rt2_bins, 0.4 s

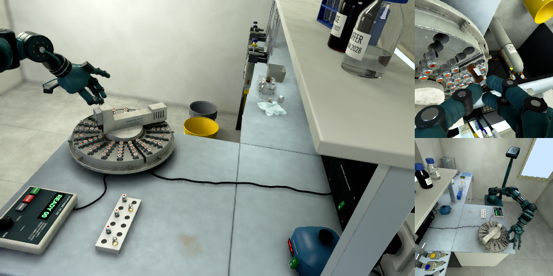R 833 60 1031, 48 -45 -75, 87 38 33, 1, tips 0 -12 144, 35 84 142, 12 10 147, -12 5 145, -35 84 142. Camera -47 -367 1525, 83 5 -55, 14 -99 11

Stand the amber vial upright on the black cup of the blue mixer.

0 125 124 138 131 125 124 255 128 128 128 128 127 129 128 128 128 128 128 128 128 127 129
